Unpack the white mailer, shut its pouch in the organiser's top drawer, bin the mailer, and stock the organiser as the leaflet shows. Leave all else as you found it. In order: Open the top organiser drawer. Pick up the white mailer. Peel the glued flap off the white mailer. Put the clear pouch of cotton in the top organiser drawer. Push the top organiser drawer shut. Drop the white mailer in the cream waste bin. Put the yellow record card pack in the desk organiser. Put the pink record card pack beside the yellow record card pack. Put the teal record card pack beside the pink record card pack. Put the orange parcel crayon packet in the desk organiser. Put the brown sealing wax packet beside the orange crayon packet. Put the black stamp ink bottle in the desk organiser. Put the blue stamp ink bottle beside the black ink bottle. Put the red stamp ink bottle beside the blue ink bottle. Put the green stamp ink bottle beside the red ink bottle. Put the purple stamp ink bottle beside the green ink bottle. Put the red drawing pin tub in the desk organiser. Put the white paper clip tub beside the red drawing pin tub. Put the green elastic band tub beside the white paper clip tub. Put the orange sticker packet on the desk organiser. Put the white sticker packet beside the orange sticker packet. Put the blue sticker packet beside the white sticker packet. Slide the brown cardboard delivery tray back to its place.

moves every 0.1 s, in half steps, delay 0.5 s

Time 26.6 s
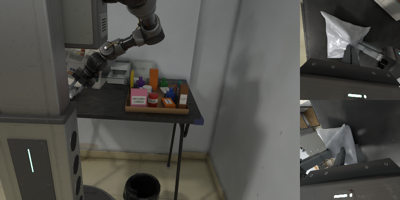C524 R405612513436577494576564507030e505530519 L391602511524597502597476509002e318512516

R510484499503526533500e559546443
R506490499503524533500e544546443 Le499494502
R497496501503518528500e525544450
R487504501503510525500
R481512504503504521500
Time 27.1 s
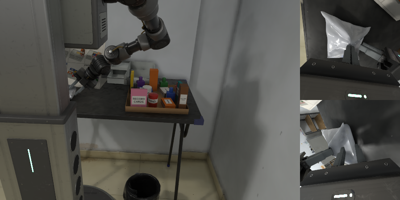C524 R406610512427569501569573500030e514535513 L391602511524597502597476509002e318512516

R481510504503502514500
R489506502
R496502500501500503500
hold
hold
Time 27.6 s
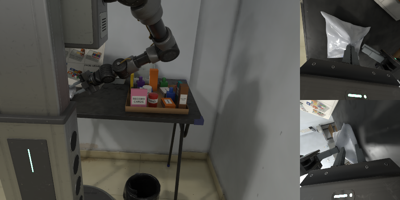C524 R406608512414549516548587491030e522546501 L391602511524597502597476509002e318511517

hold
R519500503
R538502503 L500502500
R552504505 L500516500
R546504503 L503530499
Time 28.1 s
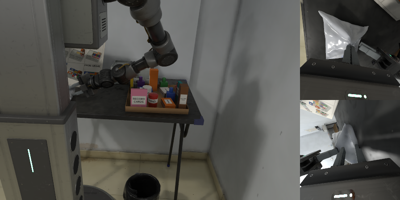C524 R404610512411542517542591492030e521550498 L391602511524597502597476509002e318511517

R529502502 L501540498
L500542500
L500542500
L503538499
R500500500 L503524499
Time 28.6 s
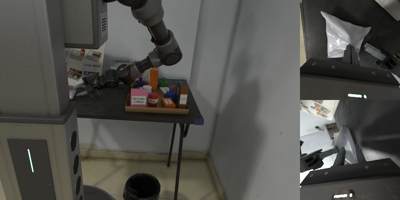C524 R411610513411543517542591492030e525548497 L391604511524597502597476510002e318512516

L501510498
L500502500
hold
hold
hold
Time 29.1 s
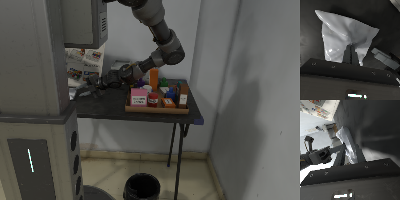C524 R413610513411543517542590492030e528547496 L392613511524597502597476509002e319519514

R485502497
R471502498
R466502497
R472500499
R478502498e480504509
R481500497
R487500499
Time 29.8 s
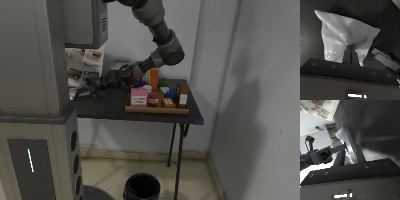C524 R412611513411542517542591492030e528547496 L392614511524597502597476509002e319520514

hold
hold
hold
R500500500499496490500
R502502501497492479500
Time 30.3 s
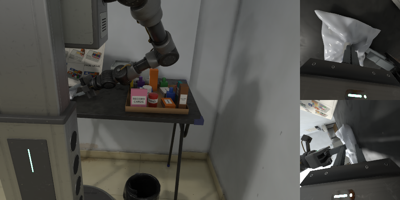C524 R405611513411543516542591492030e522549498 L392614511524597502597476509002e319520514

R502502501496488469500
R504504500495486463500
R504502500496484462500
R504504500496484462500
R503506499496484462500
R503506499499484461500
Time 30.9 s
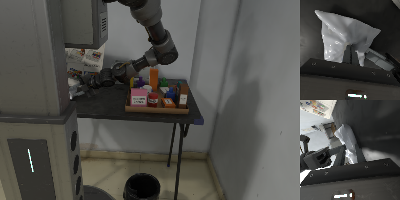C524 R405611513413548514547588493030e521547501 L392614511524597502597476509002e319520514

R502506501502484461500e421444552
R500508500501486462500
R500508500501488465500
R502504501500490471500
R502502501499492483500
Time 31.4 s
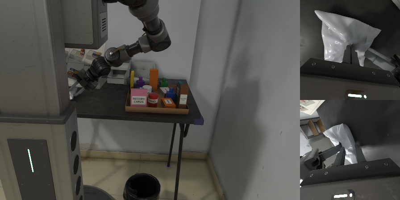C524 R406612512431572502572569497030e511535514 L392614511524597502597476509002e319520514

R502500501500496493500
hold
hold
hold
hold
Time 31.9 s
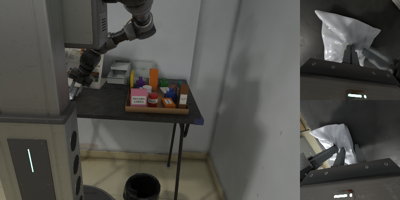C524 R406614513455589497589545507030e493524523 L392614511524597502597476509002e319520514

hold
R498500499
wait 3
R498502499500500500482
hold
hold
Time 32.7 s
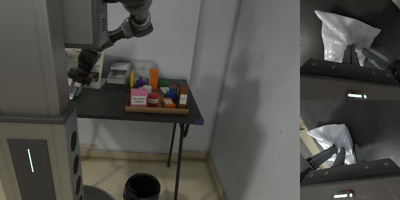C524 R406614513458591496590542509030e491523524 L392614511524597502597476509002e319520514

hold
R500500500500500500488
hold
R497502501
hold
hold
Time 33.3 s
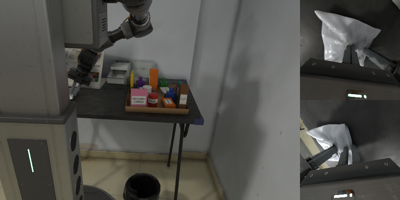C524 R406614513458591496590542509012e491523524 L392614511524597502597476509002e319520514

hold
hold
hold
R500498500499500509500 L500496500500500507500
R500496500498500518500 L500492500499500516500
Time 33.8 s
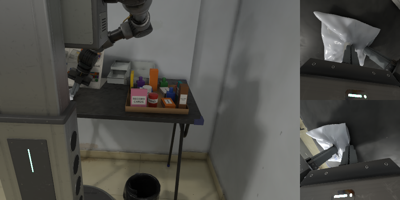C524 R406614513458591496590542509002e490524524 L392614511524597502597476509002e319520514

R503496499497500527500 L502486501496500524500
R503494499497500531500 L503484499496500528500
R502494501498500529500 L502484501497500527500
R500494500499500523500 L500488500498500522540
R498498499499500513500 L497492501499500513540
L498496499500500507540
L498500499502500501529
R500500500 L500500500500500500500
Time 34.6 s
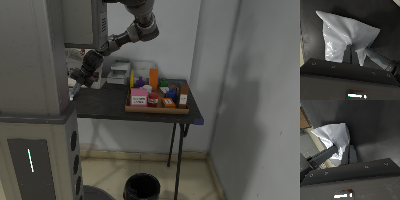C524 R406613513445583494583555508002e500528521 L392612511511599501599489510002e330517519

hold
hold
R503500499
R504500500 L500502500
R509500501 L498512499e503502499
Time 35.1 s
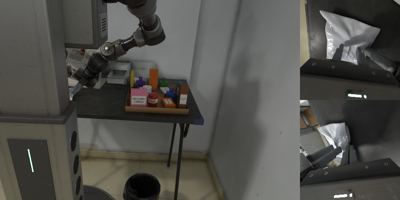C524 R406613513436577494576564507002e506531518 L392610511500600500600500510046e338515522

R509500501 L498522499
R503496499 L500526500
R496492500 L500524500500500500460
R489486498 L500516500500500500490
R487484499 L500508500500500500490
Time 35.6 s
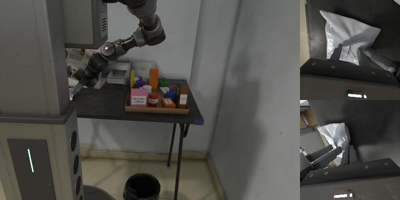C524 R406613513436577494577564507002e506531518 L392610511500600500600500510046e338515522

R488486500 L498506499500500500490
R490488501 L498506499500500500490
L500506500500500500490
L500506500500500500490
L500506500500500500490
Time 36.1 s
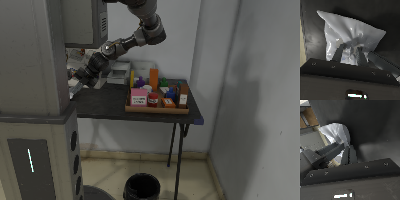C524 R406611513436577494577564507002e507530518 L392614511500600500600500510031e339517521

L498506499500500500490
L498508499499500502493
R502498501 L498504499499500502493
R504492500 L496490500499500502495
R506486502 L496472500
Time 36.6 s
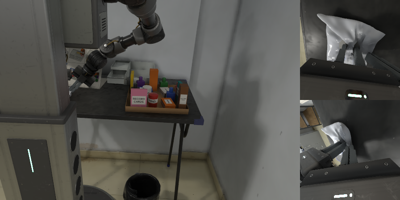C524 R405609512437577494577564507002e505529519 L392614511500600500600500510023e339517521

R506488502 L496460500
L496460500
L497472498
hold
hold
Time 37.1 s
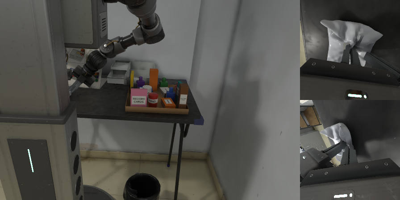C524 R404609512436577493576564507002e505529519 L392614511500600500600500510006e339517521

L496500500
hold
hold
hold
hold
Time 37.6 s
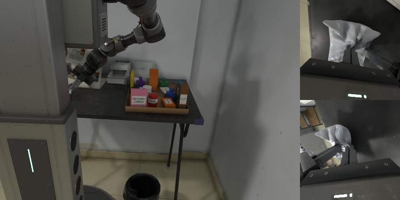C524 R405607513436577494576564507002e506528519 L392606511501600500600499510002e338512523

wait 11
R514502500e511492502
R525502502
R527502503
R527504503
R525504502
R525506502500502496500
R527506503
R528506504
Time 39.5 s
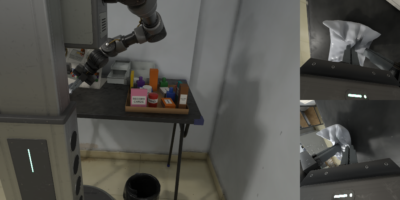C524 R406607513435576493575565507002e507527519 L393606511502600500600498510002e338512523

R528506504
R527504503
R521502501
R519502500
R516502501
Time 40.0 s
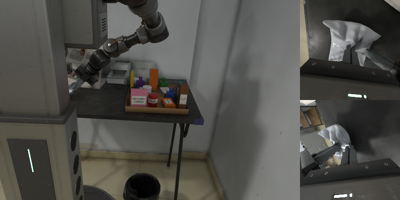C524 R408607513434575494575566507002e510527519 L394606511503600500599497510002e338512523

R516502501
R518502502
R519502500
R516502501
R516502501
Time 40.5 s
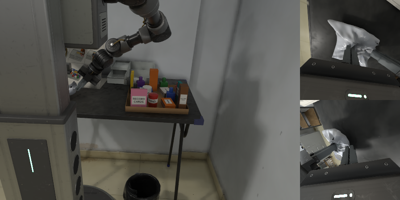C524 R412607513436576494576565507002e513527518 L393606511501600500600499510002e338512523

R516502501
R518502502
R518502502
R519502500
R519502500
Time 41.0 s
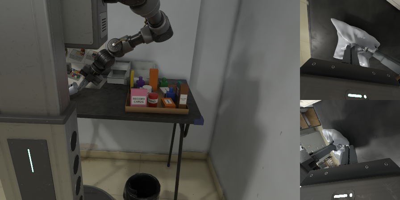C524 R414607513435576494576565507002e515526518 L393606511501600500600499510002e338512523

R519500500
R525500502
R529502502
R525502502
hold
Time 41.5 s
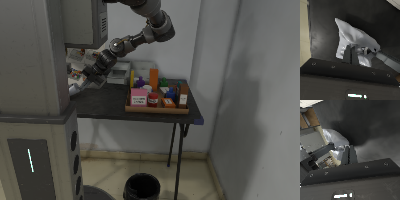C524 R417607514436576494576565507002e517526517 L393606511501600500600499510002e338512523

hold
hold
hold
hold
hold
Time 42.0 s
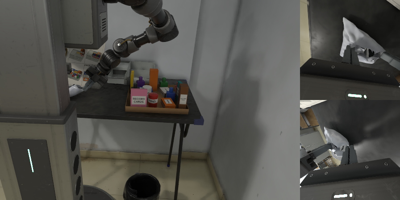C524 R421607514436576494576565507002e521525516 L393606511501600500600499510002e338512523

hold
hold
R504502500500500500527
hold
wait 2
R504494500 L500500500500500496500
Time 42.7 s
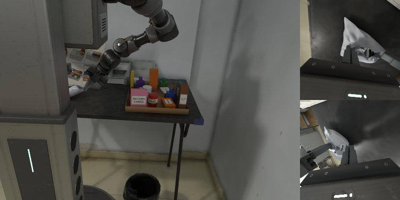C524 R421607514436576494576564507002e521525516 L392606511501600500600499510002e338512523

R513476501 L500500500501500487500
R518460502501498498500e519464507 L501500498502500475500
R514456500506492499500e511458512 L501500498503500469500
R506464499511482498496e500464514 L500500500503500466500
R498474499519468496500e488466518 L500500500503500466500
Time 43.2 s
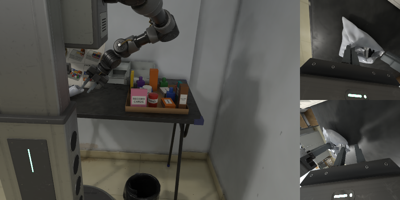C524 R421608514436576494576565507029e521525516 L392606511500600500600500510002e338512523

R492482497527456496492e473468523 L500498500504500464500
R488484497537446495500 L500498500504500464500
R483486496539438494497 L498498499504500464500
R481488497540436493500 L500496500504500464500
R479492499540436493495 L500496500504498464500
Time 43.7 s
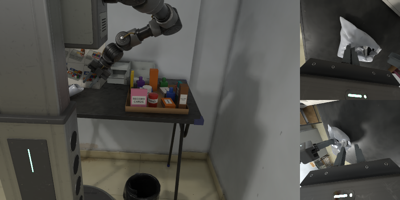C524 R424599514437577493576563516029e524518517 L392607511521598502597479509002e323515518

R479496499542436494500 L500496500502498468500
R479498499542436494497e437464524 L498498499501500472500
R478502498540436493500
R477504499539438494500 L500500500502500494500
R478506500537444495500
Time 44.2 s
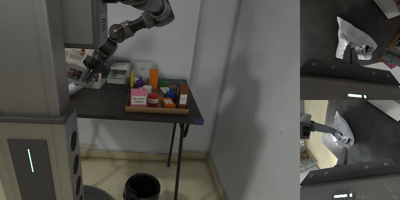C524 R421596514446583489558546567013e515509524 L392606511548587505587451508002e302521504

R484508499529454495500
R487504501521466497500
R491504499516476498503
R496502500508488498503
R498500499503496499503
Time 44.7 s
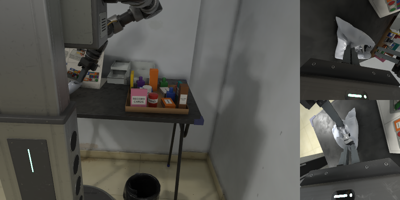C524 R415596513455589493513515598009e500502529 L392606511561579506578439508002e294524494

R500500500500500500495
hold
hold
hold
hold
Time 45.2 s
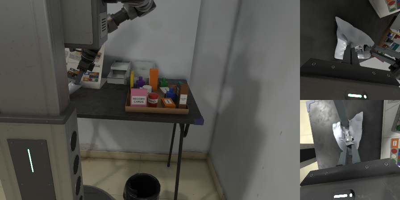C524 R413597513458591496491500600012e492500530 L392606511561579506579439508002e294525494

hold
R503498499
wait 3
R479508496
R460516491
R457526489
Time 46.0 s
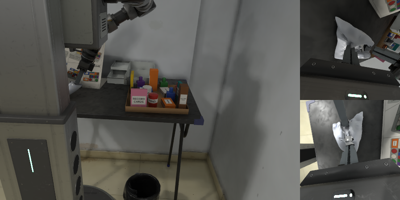C524 R413597513458591496491500600004e492500530 L392606511561579506579439508002e294525494

R468530494
R479536496
R487538499
R492540497
R494536498500500500540e487524494
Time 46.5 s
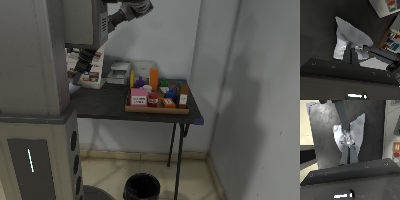C524 R408599512458591496491500600004e489501530 L392606511561579506579439508002e294525494

R497524498500500500540
R497508501502500501540
R500500500502500501540 L500498500
R500500500500500500540
R502500501500500500540
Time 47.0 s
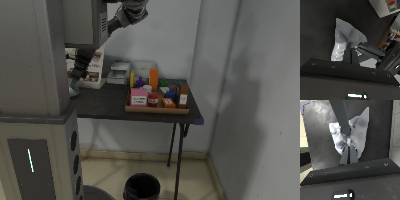C524 R404608511458591496491500600004e483509529 L392606511561579506579439508002e294524494

R502500501500500500540
R502500501500500500534
hold
hold
R501500503500502500497
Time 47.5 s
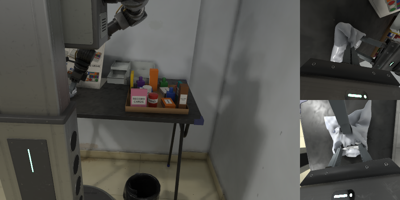C524 R404610511458591496491500600058e482511528 L392606511561579506579439508002e294524494

R499508502
R499518502500500500494
R501524503
R502522501
R502514501
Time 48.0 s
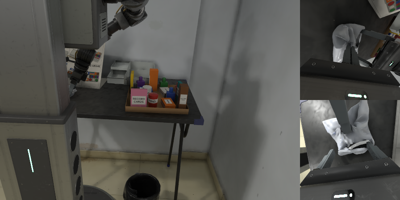C524 R404610511458591496490500600098e482511528 L392606511561579506579439508002e294525494

R500506500
hold
hold
hold
hold
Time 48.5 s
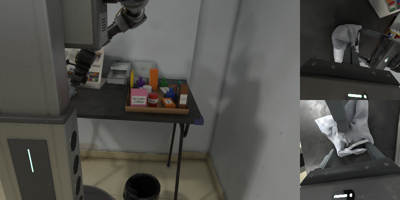C524 R404614512458591496490500600092e482514527 L392606511561579506579439508002e294525494

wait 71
R511482502500500500497
R519462503500502500495
R524448504
R522448502498504499500
R514462504490516501493
R507476504481532500480
R502482504473550502500
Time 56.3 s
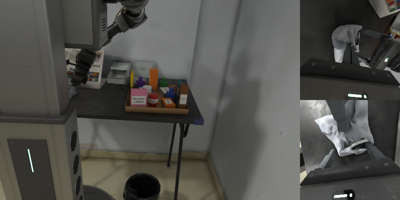C524 R405613512458591496490500600092e483514527 L392606511561579506579439508002e294525494

R502482504467560500487e525506497
R503482507464566501500e528506497
R501482510463570502489e529510495
R499488509461572501500e529518492
R497494508460572503490e525526490
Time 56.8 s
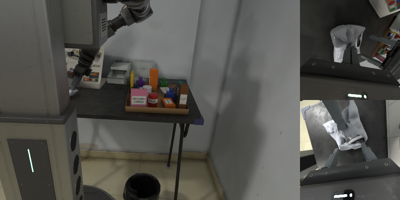C524 R408603513457590495505508600067e489507529 L392606511561579506579439508002e294524494

R496500509461572501500
R497504508461570501493
R495504508466566502500
R496506507470556502496
R497504505476544501500
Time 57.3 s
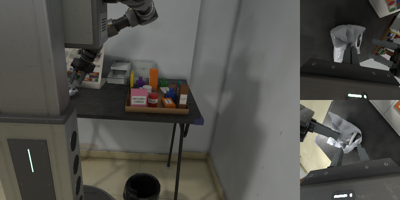C524 R409599515453588493557537574037e496509528 L392606511561579506579439508002e294524494

R500504504481532500500
R499502502490518501500
hold
hold
hold
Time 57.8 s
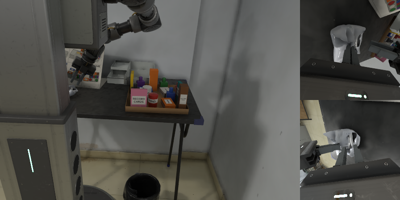C524 R408600517448585494583552521022e501517525 L392606511561579506579439508002e294524494

hold
hold
hold
hold
hold
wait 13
